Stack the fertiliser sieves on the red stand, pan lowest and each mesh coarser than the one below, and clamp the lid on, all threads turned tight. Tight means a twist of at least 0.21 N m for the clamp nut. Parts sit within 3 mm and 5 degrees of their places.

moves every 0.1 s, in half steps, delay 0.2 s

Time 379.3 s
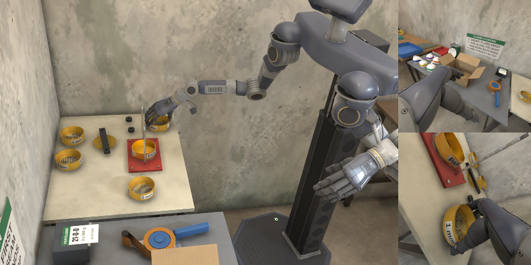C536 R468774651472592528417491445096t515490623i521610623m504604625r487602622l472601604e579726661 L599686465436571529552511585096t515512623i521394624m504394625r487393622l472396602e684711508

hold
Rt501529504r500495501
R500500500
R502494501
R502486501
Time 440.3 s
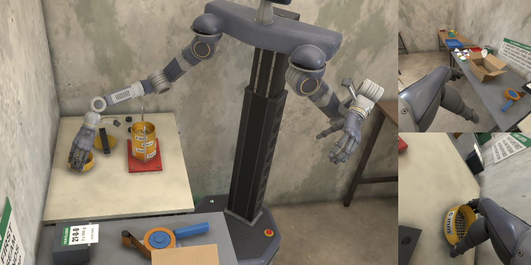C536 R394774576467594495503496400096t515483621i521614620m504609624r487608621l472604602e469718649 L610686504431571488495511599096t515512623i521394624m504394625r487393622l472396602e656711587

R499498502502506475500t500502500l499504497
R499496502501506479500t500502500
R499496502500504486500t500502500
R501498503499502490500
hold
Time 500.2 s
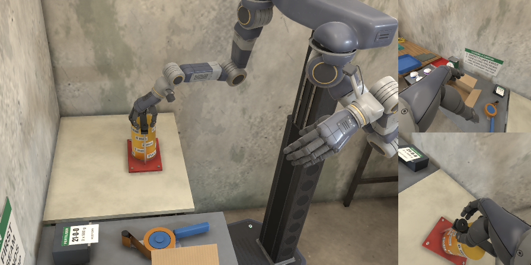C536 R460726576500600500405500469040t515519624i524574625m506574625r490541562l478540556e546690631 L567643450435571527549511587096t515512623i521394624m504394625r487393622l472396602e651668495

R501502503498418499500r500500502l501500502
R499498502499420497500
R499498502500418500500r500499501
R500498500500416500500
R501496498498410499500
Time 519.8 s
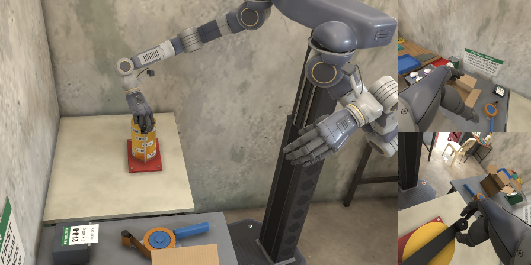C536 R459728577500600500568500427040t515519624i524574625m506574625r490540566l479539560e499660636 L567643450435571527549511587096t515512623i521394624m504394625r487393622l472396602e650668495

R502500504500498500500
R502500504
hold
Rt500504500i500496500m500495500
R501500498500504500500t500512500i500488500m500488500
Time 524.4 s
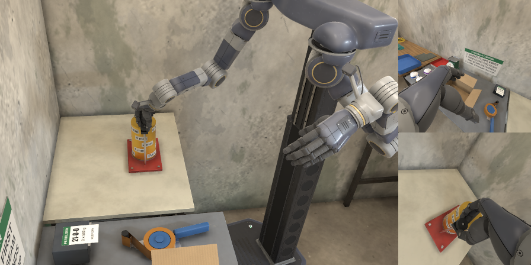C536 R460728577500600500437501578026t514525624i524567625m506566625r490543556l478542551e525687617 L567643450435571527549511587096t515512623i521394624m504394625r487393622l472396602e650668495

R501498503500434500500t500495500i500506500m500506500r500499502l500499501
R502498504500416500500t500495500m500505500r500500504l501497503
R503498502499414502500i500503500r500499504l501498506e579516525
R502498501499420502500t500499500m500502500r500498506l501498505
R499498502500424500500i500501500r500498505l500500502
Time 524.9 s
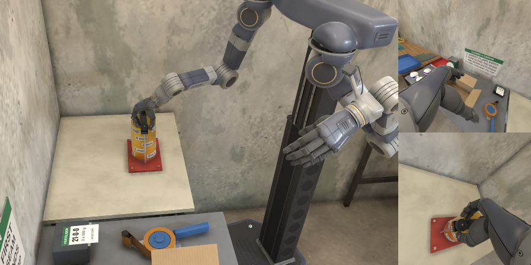C536 R459727577501600500406501535038t515520624i524573625m506573625r490543559l478540553e537691623 L567643450435571527549511587096t515512623i521394624m504394625r487393622l472396602e650668495

R499500502500422500500r500499504l500500502e517492537
R499500502500418500500
R501500503500414500500r500500502l501499502
R502502504500412500500l500500502
R501502506500412500500l500500502
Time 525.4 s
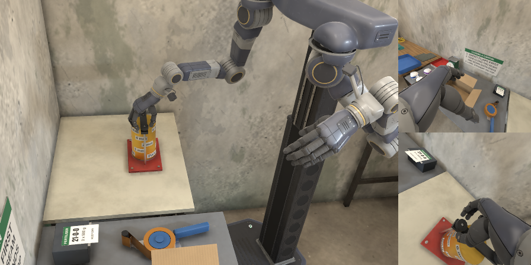C536 R459727577500600500409501459040t515519624i524574625m506574625r490541565l478539558e545690632 L567643450435571527549511587096t515512623i521394624m504394625r487393622l472396602e650668495

R501500503498412499500l500500501
R500498500498412499500
R500496500500410500500
R498496499500406500500
R499498497500404500500
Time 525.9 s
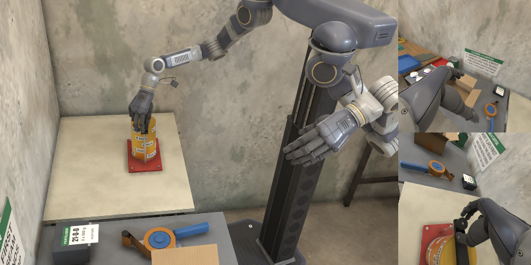C536 R459728577500600501470501405040t515519624i524574625m506574625r490540566l478539560e527675650 L567642450435571527549511587096t515512623i521394624m504394625r487393622l472396602e650668495

R501498498498402499500
R503498499498402499500e415454443
R503500499500402500500
R503500499500402500500
R503498499499426502500
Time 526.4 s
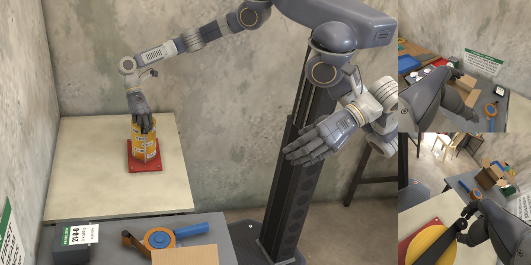C536 R459727577500600500559500419040t515519624i524574625m506574625r490540566l478539560e503663640 L567643450435571527549511587096t515512623i521394624m504394625r487393622l472396602e650668495

R503498499499466502500
hold
hold
hold
R501500503
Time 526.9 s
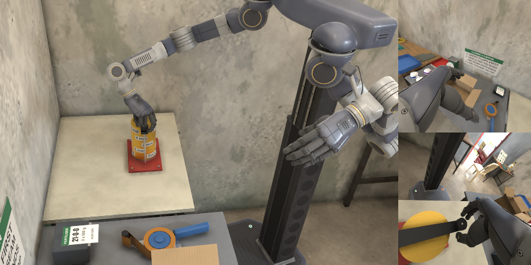C536 R459727576500600500588500452040t515519624i524574625m506574625r490540566l478539560e494657628 L567643450435571527549511587096t515512623i521394624m504394625r487393622l472396602e651668495

hold
R502502501
hold
hold
R502498501
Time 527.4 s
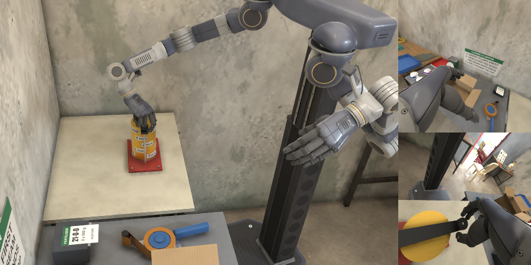C536 R459728577500600500587500451040t515519624i524574625m506574625r490540566l478539560e494657628 L567643450435571527549511587096t515512623i521394624m504394625r487393622l472396602e651668495

hold
Rt500504500i500497500m500496500
R502498501500504500500t500512500i500489500m500489500
R502498501500506500500i500489500m500489500
R503500502500508500500t500501500i499500500m500499500
R503500502500516500500t501507498i499498499m500499499r500500499l501500499e504500512
R502500501500548500500t502516495i499494498m500495497r500500497l501500497
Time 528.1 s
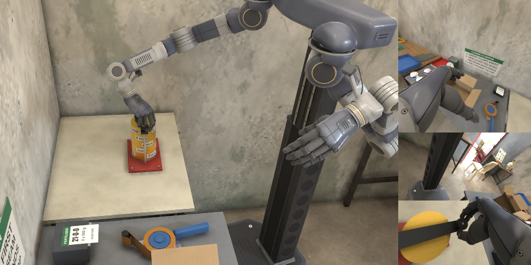C536 R459728576500600500586500449025t514527625i524567626m506566625r490540566l478539560e494657628 L567643450435571527549511587096t515512623i521394624m504394625r487393622l472396602e651668495

R502500501500582500500t503518495i499492498m500493497
R503500502500596500500t503518494i499491497m500493497r500500497l501500497e571542574
R503498502500598500500t503519494m500493497r500500497l501500497
R503498502500598500500t503520494i498489497m500491497r500500497e584540554
R504500500499596502500r500500497l500500498
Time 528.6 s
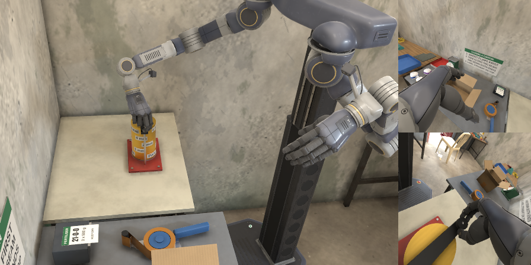C536 R459728577500600501547501412023t514529624i524567625m506566624r490540563l479539557e505663641 L567643450435571527549511587096t515512623i521394624m504394625r487393622l472396602e650668495

R504500500499592502500t504520494r500500497l500500498
R504500500500586500500e570534514
R503500499500582500500
R503500499500580500500r499501498l500501499
R503500499500582500500
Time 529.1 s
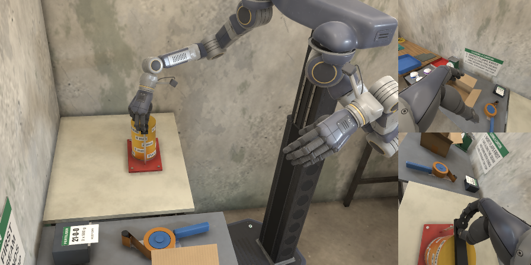C536 R459728577501600500460501408022t514529624i523567625m506565624r491540559l479539553e527674651 L567643450435571527549511587096t515512623i521394624m504394625r487393622l472396602e650668495

R503498499502586501500
R501498498502592501500r500501499l500501499
R501498498502594501500
R501498498502590501500
R502500501502586501500t505522493r500502499l500501500e472506458
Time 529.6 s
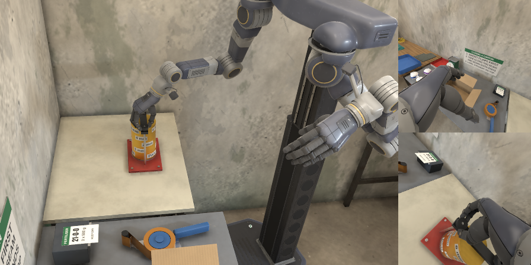C536 R460728577501600499406501467023t514528624i523566625m506565624r490541557l479540552e544689635 L567642450435571527549511587096t515512623i521394624m504394625r487393622l472396602e651668495

R502500501503586499500
R500500500503588499500
R500500500502592501500
R500498500502590501500e414474459
R500498500503558499500
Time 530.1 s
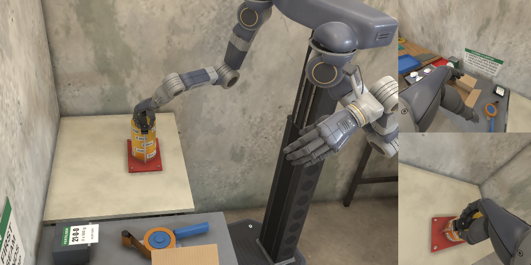C536 R460728577501600499413501548023t513528624i523566625m506565624r490543556l478542551e536691622 L567643450435571527549511587096t515512623i521394624m504394625r487393622l472396602e651668495

hold
hold
R499498502500500500500
R499498502
Rt504516495i499492498m499494498
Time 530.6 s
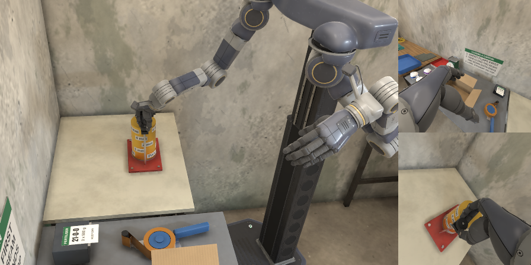C536 R460728577500600500441500581022t513528624i523566625m506565624r490543556l478542551e524687616 L567643450435571527549511587096t515512623i521394624m504394625r487393622l472396602e650668495

Rt502506499i500497500m500498500
Rt500499500i500501500m500501500
Rt500498500i500502500m501502500
Rt500497500i500503500m500503500
Rt501497500i500504500m500504500
Rt502491500i500507500m500508500r500498504l501498502
Rt502493500m500507500r500499503l501497503
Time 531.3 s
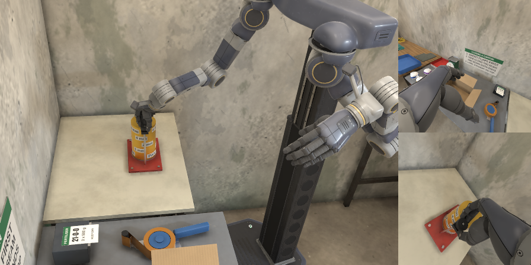C536 R460728577500600499441500581028t512525624i524568625m506567625r490543556l478542551e524687616 L567643450435571527549511587096t515512623i521394624m504394625r487393622l472396602e650668495

Ri500504500m500505500r500498507l500498505
Rr500500504l500499503
Rr500500504l500500502
Rm500501500r500500502l501500502
R501498503r500500502
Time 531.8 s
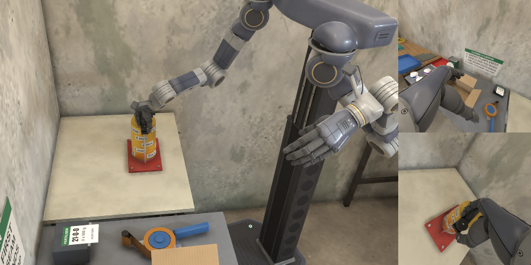C536 R460728577500600500441500581043t515517624i524576625m506576625r490541562l478539556e524687616 L567643450435571527549511587096t515512623i521394624m504394625r487393622l472396602e650668495

Rr500500502
R501494503l500500502
R501474506500496500500r500499501
R500456512500490500500r500499501
R498454529500482500500
R494462546500474500500
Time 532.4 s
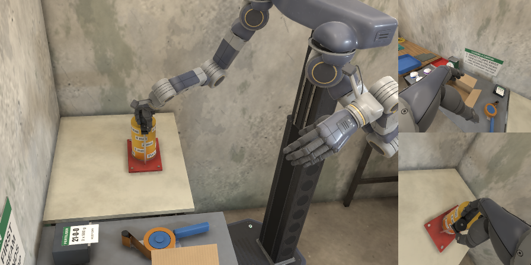C536 R460725577500600500440500580044t515517624i524576625m506576625r490541566l479539559e524687617 L567643450435571527549511587096t515512623i521394624m504394625r487393622l472396602e650668495

R493472555500470500500
R492480557500466500500e547510535
R491488558500466500500e553510529
R491494558500466500500e555512518
R492498557500466500500e555512511
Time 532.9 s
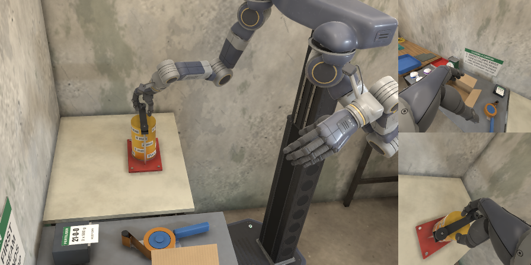C536 R458716589500600500422500563044t515517624i524576625m506576625r490540566l479539559e532689624 L567643450435571527549511587096t515512623i521394624m504394625r487393622l472396602e650668495

R492500557500466500500e553510506
R491506558501466503500e549506501
R490516560501466503500
R493526552500470500500
R495534542500476500500
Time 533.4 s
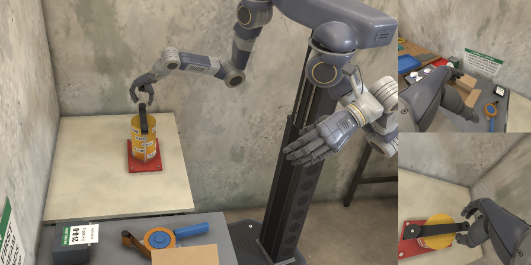C536 R455716605500600500406500534044t515517624i524576625m506576625r490540566l479539559e547691627 L567643450435571527549511587096t515512623i521394624m504394625r487393622l472396602e650668495

R498542522500486500500
R500542507500488500500
R502524501501462498500
R502506501500430500500e497492531
R501498503500414500500
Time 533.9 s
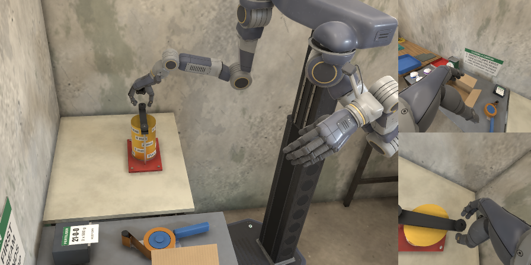C536 R453726613500600499401500514044t515517624i524576625m506576625r490540566l479539559e554693625 L567642450435571527549511587096t515512623i521394624m504394625r487393622l472396602e650668495

R501496503499408502500
R501496503499406502500
R501498503500406500500
R500498500500406500500
R501496498498404499500
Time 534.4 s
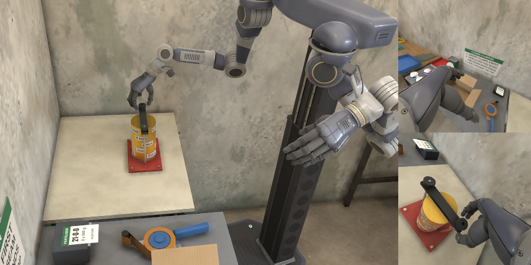C536 R453726613500600500421500439044t515517624i524576625m506576625r490540566l479539559e547686643 L567642450435571527549511587096t515512623i521394624m504394625r487393622l472396602e650668495

R501496498498402499500
R499498497499402502500
R501498498499402502500
R503498499500400500500e400438479
R503500499500402500500
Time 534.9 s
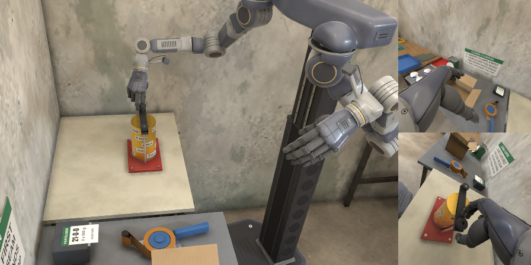C536 R453726613500600500501500400044t515517624i524576625m506576625r490540566l479539559e523671652 L567642450435571527549511587096t515512623i521394624m504394625r487393622l472396602e650668495

R501500498500402500500e416448449
R503500499500402500500
R502498501500410500500
R502500501500444500500
hold
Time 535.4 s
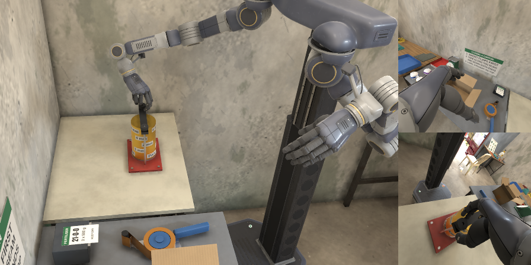C536 R453726613500600500582500443044t515517624i524576625m506576625r490540566l479539559e499656641 L567643450435571527549511587096t515512623i521394624m504394625r487393622l472396602e650668495

hold
R503500502500500500500
hold
Rt500504500i500496500m500496500
R503500499499504502500t500512500i500489500m500489500
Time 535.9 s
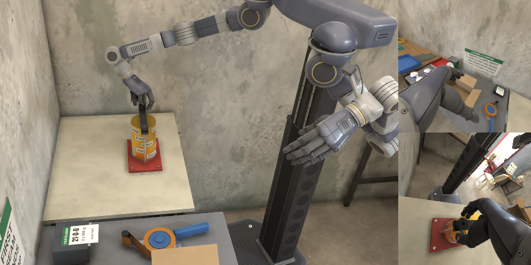C536 R453726613500600500594500465044t515517624i524576625m506576625r490540566l479539559e496654637 L567642450435571527549511587096t515512623i521394624m504394625r487393622l472396602e650668495

R503500499499508502500i500489500m500489500
R504498500500510500500t500511500i500490500m500489500
R502498501500516500500t500498500i500501500m500495500
R502500501500546500500t501507498i499497499m500498499r500500499e520508527
R502500501500580500500t503516495i499493497m499494496r500500497l500501498
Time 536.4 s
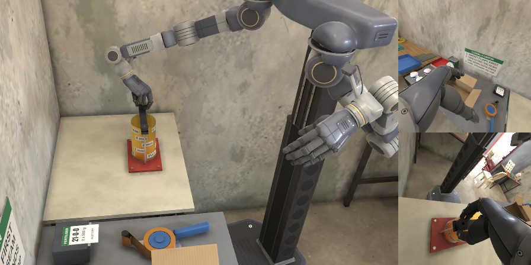C536 R453727613500600500592500461026t514525625i524566626m506566625r490540566l479539559e497655638 L567643450435571527549511587096t515512623i521394624m504394625r487393622l472396602e650668495

R501500503500594500500t503524493i498488497m499491496l501500497
R501500503500596500500t502515496i499492498m500494497r500500497l501501497e580544553
R502498501500596500500t503516496i498491498m500493498r500500497l501501498
R502498501500596500500t503517495i498489497m500492497r500500497l501500498
R502500501502596501500t504520494i498488497m500491497r500500497l500500498e600550519
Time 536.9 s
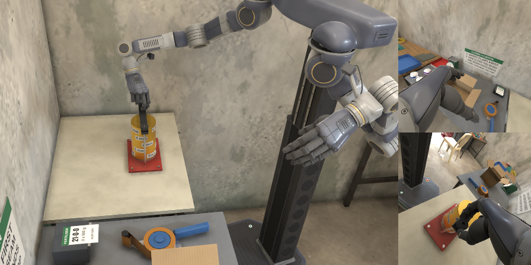C536 R453727613500600500544500410023t514528624i524567625m506566625r490540563l479539557e510663650 L567642450435571527549511587096t515512623i521394624m504394625r487393622l472396602e651668495

R503500502502596501500t503513497i499491498m500494498r500500497l500500498
R503500502500596500500t503514496l500500498
R503500502500596500500t503516495i498490497m500493497r500501497l500501498e588550471
R503500499500596500500t503519494i497489496m500492496l500501498
R503500499500594500500t503520494i497488496m500491496
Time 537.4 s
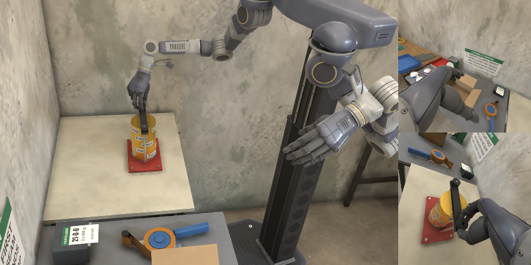C536 R453727613500600501455501411024t514528624i525567626m506565625r491540559l479540553e537677652 L567643450435571527549511587096t515512623i521394624m504394625r487393622l472396602e651668495

R502498501500592500500r499501499l500501499
R502498501500590500500m500492497
R502498501500588500500
R502498501503584499500r500502499
R502498501503578499500e488506471
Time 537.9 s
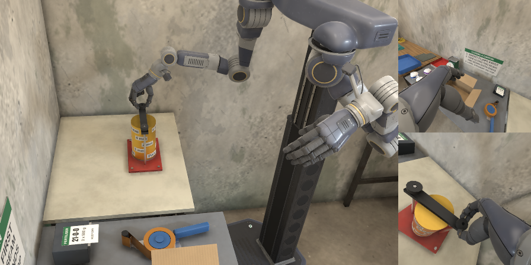C536 R453727613500600499402500480023t514528624i524566625m506565624r490541556l478542551e553690633 L567642450435571527549511587096t515512623i521394624m504394625r487393622l472396602e651668495

R502500501501574498500
R503500502501574498500
R502498501501570498500
R502498501502544501500t504517495i498490497m500493498
R502498501502516501500t504513496i499491498m500495498
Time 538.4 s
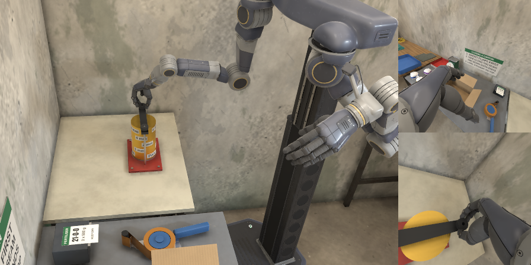C536 R454727613500600499415500553023t514528624i524567625m506565624r490543556l478542551e549692625 L567643450435571527549511587096t515512623i521394624m504394625r487393622l472396602e650668495

Rt504516496m500494498
Rt504514496m500495498
Rt503514496
hold
hold
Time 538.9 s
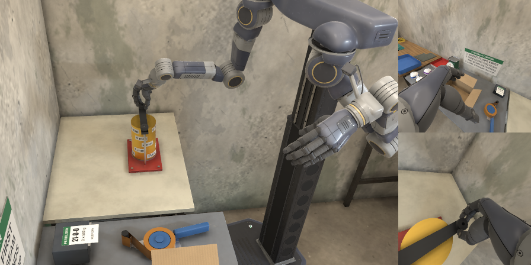C536 R454727613500600500427500569024t514527624i524566625m506565625r490543556l478542551e545692626 L567643450435571527549511587096t515512623i521394624m504394625r487393622l472396602e650668495

R503496499
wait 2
R502496501500494500500t502507499i499496499m500497499
R502496501500488500500t501500500i500500501m500499500
R502496501500484500500t500499500i500502500m500502500e510500504
R503496499500478500500t499498500i500503500m500503500
R503498499498458499500t499497500i500504500m500504500
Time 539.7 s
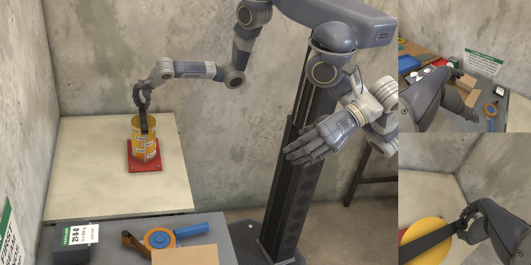C536 R454727613500600500423500564026t515526624i525568626m506566625r490543556l478542551e546692625 L567643450435571527549511587096t515512623i521394624m504394625r487393622l472396602e650668495

R502498501498434499500t500494500i500506500m500507500r500499502l500499501
R501498503500424500500t500495500r500496503l500499503e534504498
R501498503500422500500i499503499r500499505l500499503
R501500503500416500500r500499504l501498505e502486553
R499500502499408502500r500501505l500500503
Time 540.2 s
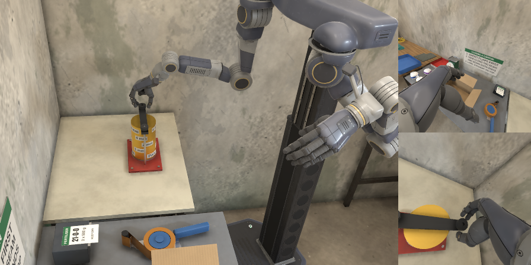C536 R454726613501600500401501516039t515520624i524574626m506574625r490541558l478541553e553693624 L567643450435571527549511587096t515512623i521394624m504394625r487393622l472396602e650668495

R501500503500404500500r500499505l500500503
R502502504500402500500m501500500l500500502
R502502501498400499500r500500502
R500500500498398499500r500500501l501500501
R499496497498396499500l501500501
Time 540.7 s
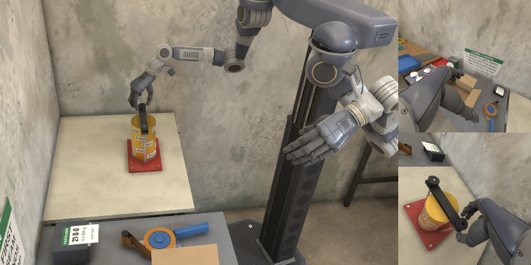C536 R454727614500600501426501433040t514519624i524575625m506574625r490540565l478540558e547684646 L567642450435571527549511587096t515512623i521394624m504394625r487393622l472396602e650668495

R499496497500396500500
R499498497499398502500e396442500
R502498497497398501500l500499501
R503500499500398500500
R501500498500406500500
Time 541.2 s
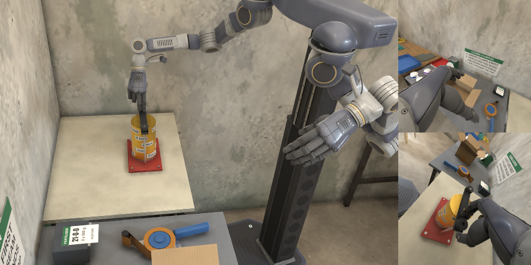C536 R453726613500600501516501401040t514519624i524575625m507574625r490540566l479540559e522668654 L567642450435571527549511587096t515512623i521394624m504394625r487393622l472396602e650668495

R501498498500442500500
R503498499500480500500
hold
hold
hold
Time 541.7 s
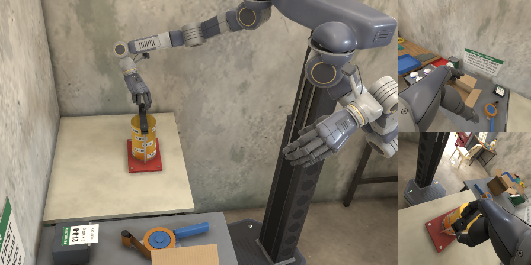C536 R453726613500600500566500425040t514519624i524575625m507574625r490540566l479539560e504659646 L567643450435571527549511587096t515512623i521394624m504394625r487393622l472396602e650668495

R502500501
R500500500500502500500t501508500i500493500m500492500
R502502501500506500500t501512500i500489500m500488500
R503500499500508500500t500511500i500489500m500489500
R502498501499510502500t500502500i500501500m499500500
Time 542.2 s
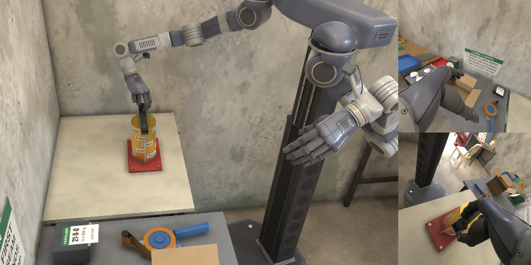C536 R453727613500600500565500424033t515523624i524571625m507570625r490540566l479539560e504659646 L567643450435571527549511587096t515512623i521394624m504394625r487393622l472396602e650668495

R503500502499530502500t501510497i499499499m499499498r500500498l500501498e525508523
R503500502500566500500t502518494i499494498m499494497r500500497l501500497
R503500502500590500500t503521493i499491497m500492496l501500497
R504498500500596500500t504521493i499489497m500490496r500500497l501501497
R506498499500598500500m500490497r500500497l501500497e599550516
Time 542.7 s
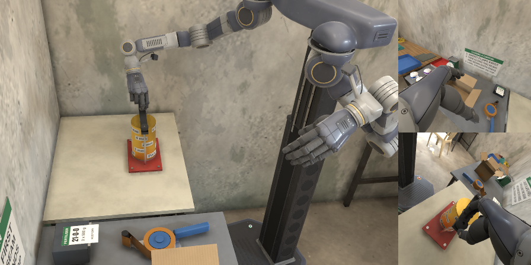C536 R453727613500600500532500405023t514529624i524567625m506565624r490540564l479539557e511663651 L567643450435571527549511587096t515512623i521394624m504394625r487393622l472396602e650668495

R506498499500600500500i498489497r500500497l500500498
R504498498500598500500r500500497l500500498
R504498498500596500500t505520493l500500498
R504498498500594500500t505521493r500501497l500501498
R504498498500594500500
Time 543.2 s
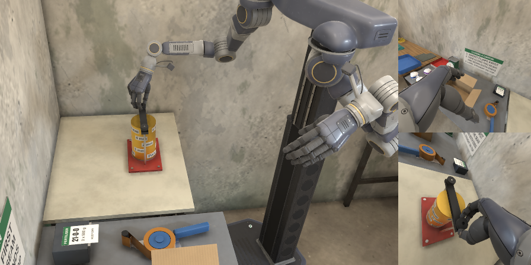C536 R453727614501600501443501418022t513529624i523567625m506565625r491540559l479540554e538677653 L567642450435571527549511587096t515512623i521394624m504394625r487393622l472396602e650668495

R504498498502592501500e549548420
R502498497502592501500t505521493r499501499l500501499
R501498498500590500500
R501498498500584500500
R501498498502580501500r500502499l500501499
